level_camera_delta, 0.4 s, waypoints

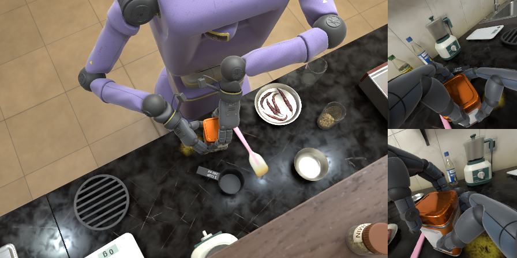R 29 994 348, 81 57 15, 18 0 -98, 67, tips 17 -1 106, 26 82 107, 7 82 107. L 54 941 352, -22 97 -6, -18 2 98, 76, tips 16 6 106, 26 -85 106, 7 -85 106. Camera 1054, -2 94 35, 100 2 0

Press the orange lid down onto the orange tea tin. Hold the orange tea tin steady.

R500501500500500500485t502532498i500476498m500487500 L501495500500500500507t500510495i500489498m500489498
